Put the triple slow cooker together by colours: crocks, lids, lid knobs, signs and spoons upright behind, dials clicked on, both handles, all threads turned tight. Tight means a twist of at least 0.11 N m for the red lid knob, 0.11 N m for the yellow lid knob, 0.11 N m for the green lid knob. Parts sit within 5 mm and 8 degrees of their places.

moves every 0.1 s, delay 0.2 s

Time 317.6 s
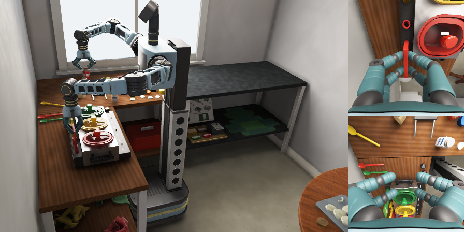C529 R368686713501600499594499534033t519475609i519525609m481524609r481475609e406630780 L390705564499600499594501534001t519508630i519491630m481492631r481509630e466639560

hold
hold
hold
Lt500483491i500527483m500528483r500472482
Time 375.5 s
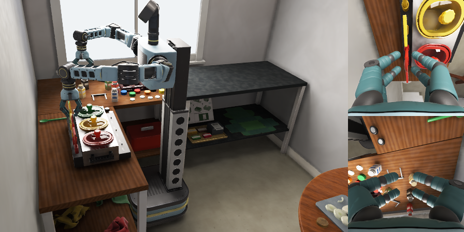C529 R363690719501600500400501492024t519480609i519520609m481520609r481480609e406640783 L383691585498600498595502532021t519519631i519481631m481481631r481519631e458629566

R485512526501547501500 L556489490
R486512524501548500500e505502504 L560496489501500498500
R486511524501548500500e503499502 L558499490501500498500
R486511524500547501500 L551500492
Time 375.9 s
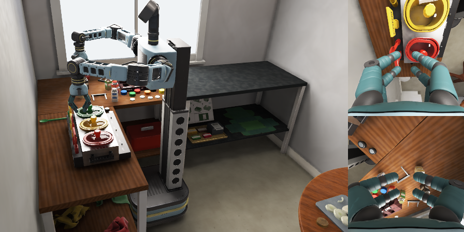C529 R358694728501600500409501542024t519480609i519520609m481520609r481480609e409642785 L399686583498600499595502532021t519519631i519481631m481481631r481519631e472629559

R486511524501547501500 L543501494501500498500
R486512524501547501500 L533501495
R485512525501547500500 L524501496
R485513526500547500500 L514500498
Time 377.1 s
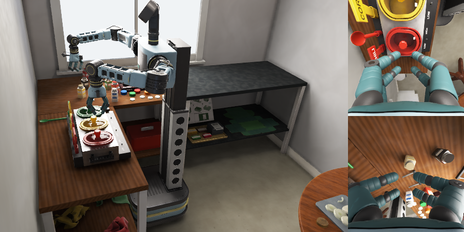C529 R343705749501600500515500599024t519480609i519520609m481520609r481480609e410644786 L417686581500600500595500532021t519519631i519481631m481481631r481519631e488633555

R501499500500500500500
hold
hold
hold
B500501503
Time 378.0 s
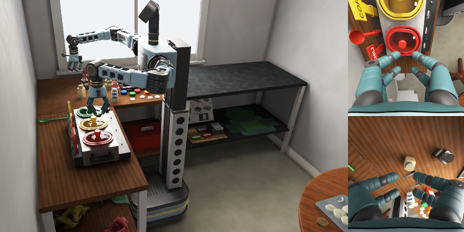C529 R341706746501600500515500599024t519480609i519520609m481520609r481480609e407644782 L419686580500600500594500534021t519519631i519481631m481481631r481519631e494633554

B494510564
B493511571
B493511574
B493511575
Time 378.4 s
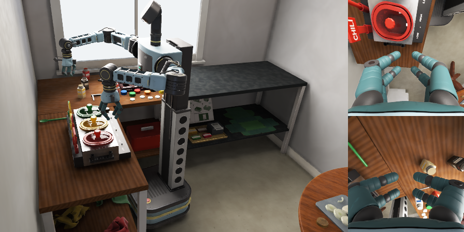C529 R337705717500600500498500600024t519480609i519520609m481520609r481480609e394644763 L441686566500600500587500549021t519519631i519481631m481481631r481519631e521633554

B493511572
B493510567
B494509559
B495507548
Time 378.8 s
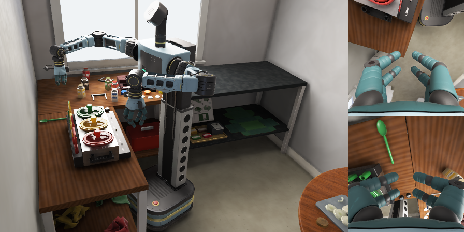C529 R338705680500600501477499597024t519480609i519520609m481520609r481480609e384644738 L472686555500600500575500567021t519519631i519481631m481481631r481519631e552633561

B497505535
L499499501500500500500 B498503520
hold
hold
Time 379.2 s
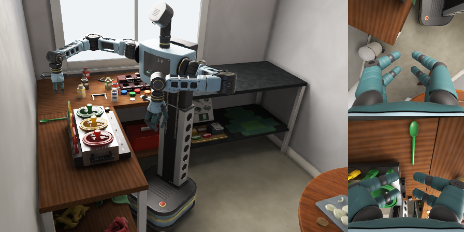C529 R342705659500600501464499593024t519480609i519520609m481520609r481480609e381644724 L492686552500600500565500576021t519519631i519481631m481481631r481519631e568633567

hold
hold
hold
R499504502
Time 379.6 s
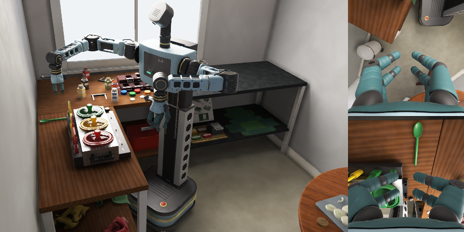C529 R342705658500600501464500593024t519480609i519520609m481520609r481480609e381644724 L492686552500600500565500576021t519519631i519481631m481481631r481519631e568633567

R495511503
R490521506
R485530508
R481540511
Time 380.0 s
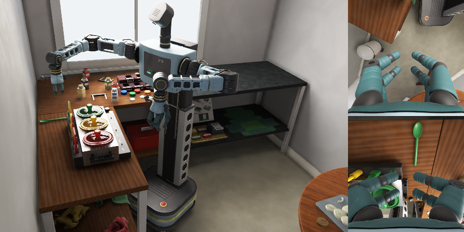C529 R342707659500600501464500593024t519480609i519520609m481520609r481480609e381644724 L492686552500600500565500576021t519519631i519481631m481481631r481519631e568633567

R477546512
R476549513
R476548513499501501500
R479543512
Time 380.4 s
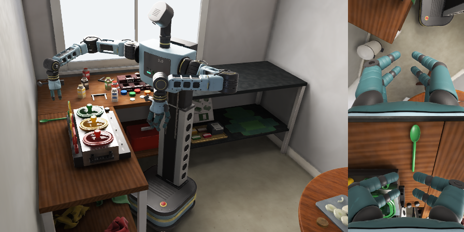C529 R336718661501600501464500593024t519480609i519520609m481520609r481480609e380647721 L492686552500600500565500576021t519519631i519481631m481481631r481519631e568633567

R482536510
R487527508
R491519506500500502500
R495511503
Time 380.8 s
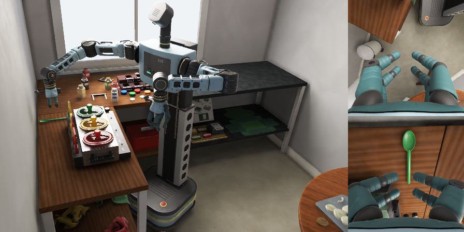C529 R327734665501600500465500594024t519480609i519520609m481520609r481480609e378652714 L492686552500600500565500576021t519519631i519481631m481481631r481519631e568633567

hold
R500501501
hold
hold
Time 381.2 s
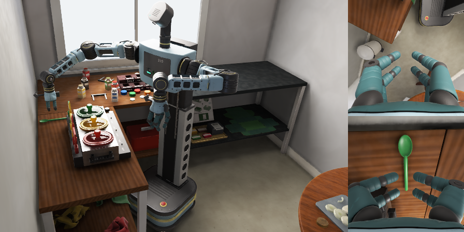C529 R325738666500600500465500594024t519480609i519520609m481520609r481480609e378653713 L492686552500600500565500576021t519519631i519481631m481481631r481519631e568633567

R501506500
R501514500
R502524500
R502532500
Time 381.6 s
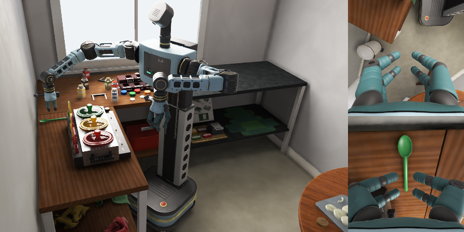C529 R325740666500600500465500594024t519480609i519520609m481520609r481480609e378654712 L492686552500600500565500576021t519519631i519481631m481481631r481519631e568633567

R502535501500499500500
R502535500
R502530501
R502523501
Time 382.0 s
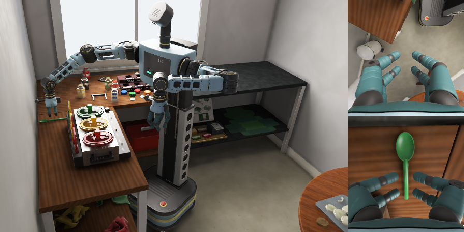C529 R325751665500600500464500593024t519480609i519520609m481520609r481480609e378659708 L492686552500600500565500576021t519519631i519481631m481481631r481519631e568633567

R501518501
R501513500
R501508500
hold
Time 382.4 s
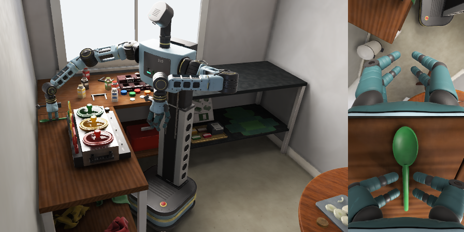C529 R326758666500600500464500593024t519480609i519520609m481520609r481480609e379663704 L492686552500600500565500576021t519519631i519481631m481481631r481519631e568633567

hold
R501502501m500500501
Rt500500501r500499501
Ri500501501
Rt500504501i500496501m500496501r500504501
hold
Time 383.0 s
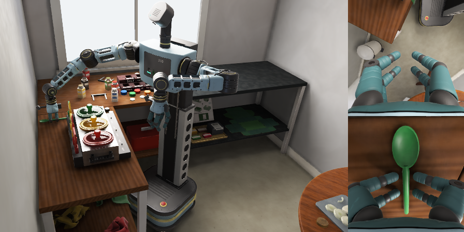C529 R326758665500600500464500593023t519480609i519520608m481520608r481480608e379664704 L492686552500600500565500576021t519519631i519481631m481481631r481519631e568633567

Rt500505500i500495500m500495500r500505500
Rt500505500i500495500m500495500r500505500
Rt500505500i500495500m500495500r500505500
R501501501t500505501m500496501
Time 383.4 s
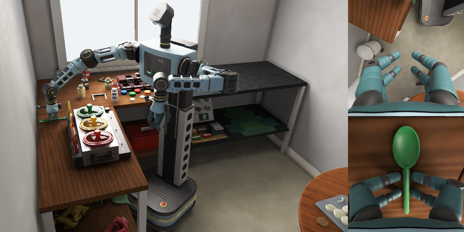C529 R326758665500600500464500593015t519485609i519516609m481516609r481484609e379664703 L493686552500600500565500576021t519519631i519481631m481481631r481519631e568633567

Rt500504501i500496501m500496501r500504501
Rt500500499i500499500m500499500r500501500
Rt500501498i500496497m500497497r500503497
hold
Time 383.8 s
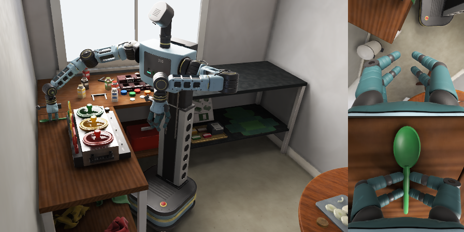C529 R326758665500600500464500593007t519489610i519513609m481512609r481488609e379663704 L493686552500600500565500576021t519519631i519481631m481481631r481519631e568633567

hold
Rm500498499r500502499
Ri500498499
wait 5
R501493501 L498498502499495501500
R501485501 L496497504499489501500
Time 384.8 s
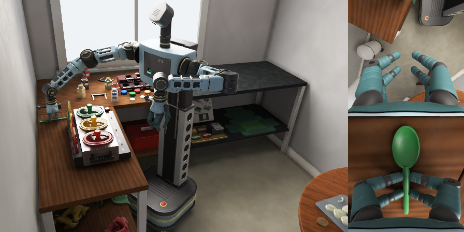C529 R326758665500600500464500593007t519489608i519512608m481512608r481488608e379664703 L492686552500600500565500576021t519519631i519481631m481481631r481519631e568633567

R501472501e497482512 L492494508497480502500
R502461501499498500500e497476517 L490493510496472503500
R502450501499495502500 L488491512494463503500
R502441502499491503500 L488491512494457503500
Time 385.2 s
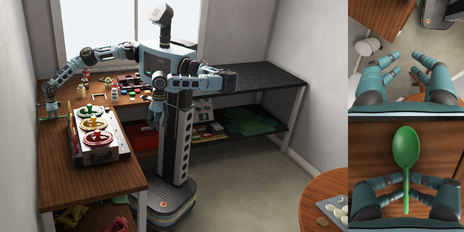C529 R325753665500600500464500593007t519488608i519512608m481512608r481488608e379661706 L490685553499600498554502584021t519519631i519481631m481481631r481519631e567633566

R502434501498487504500 L487491512493454502500
R502430501497484505500 L487492512492452502500e478484497
R502428500497481506500 L487492511492452500500e474482497
R503427500496479506500 L488492510492451500500e470481498
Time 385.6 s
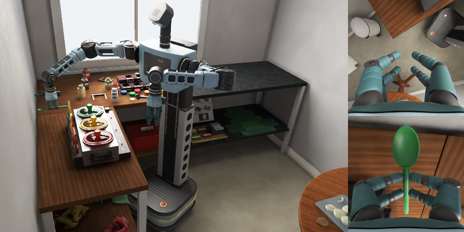C529 R326732665495600497452500588007t519488608i519512608m481512608r481488608e379650718 L485682557500599489504511599021t519519631i519481631m481481631r481519631e562629565

R507428497496478506500 L489493510492451498500e467482498
R512429493495477506500 L489493509492451498500e465482500
R521435485494475506500 L489493509492452496500
R531442478493474506500 L489493508493452496500
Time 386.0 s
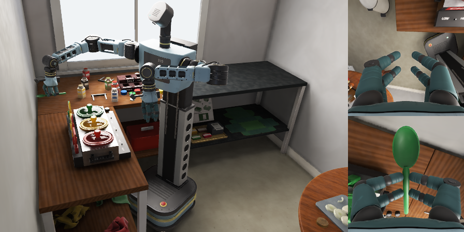C529 R327709665490599490433500574007t519488608i519512608m481512608r481488608e382645728 L481680560510598483452520586021t519519631i519481631m481481631r481519631e552623564

R541454470493473506500 L489493508494452495500
R548466464492472506500 L490494508495451494500
R554479460491471505500 L490494508496451493500e464491505
R557488458490471504500 L490494507497451492500e466492506
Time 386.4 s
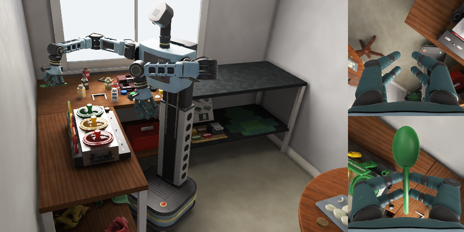C529 R338693656487597479415500552007t519488608i519512608m481512608r481488608e385645734 L477678562525596486417529548021t519519631i519481631m481481631r481519631e540619564

R558494457490470503500 L490494506498452492500e469494506
R558498457489470502500 L490494506499452492500
R558500456489470502500 L491494506500452492500
R559500456488470501500 L491494506501452492500
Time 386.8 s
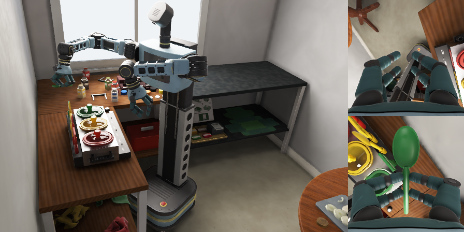C529 R354690645491594467403499526007t519488608i519512608m481512608r481488608e386645735 L474676564536593499407536504021t519519631i519481631m481481631r481519631e532617565

R559500455488470500500 L492494506502452492500
R559499456488470499500 L492494506503452493500
R558500456489471498500 L492493506504452494500
R558499456489471497500e486496471 L492494506505451494500e503503498
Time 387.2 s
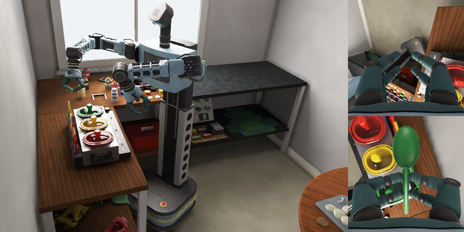C529 R375690630505588454401500489007t519488608i519512608m481512608r481488608e384644731 L470674567538589525425546452021t519519631i519481631m481481631r481519631e525618566

R558500455490472496500 L492494506506451495500
R558499455490473496500 L492494506507451496500
R558500455490474496500 L492493507508452497500
R558500455491475495500 L493493507508452498500
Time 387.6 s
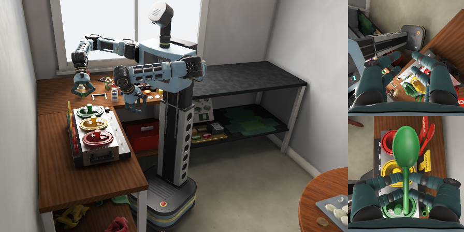C529 R392690618521584449407500463007t519488608i519512608m481512608r481488608e381644724 L467672569526585545457552426021t519519631i519481631m481481631r481519631e526618565

R558500455492477495500e490501447 L492492508508452499500
R557500455493479495500 L492492509508451500500e539499498
R555500457493481495500 L491492510509451501500e543498500
R552499459494483495500 L490491511509452502500e546498502
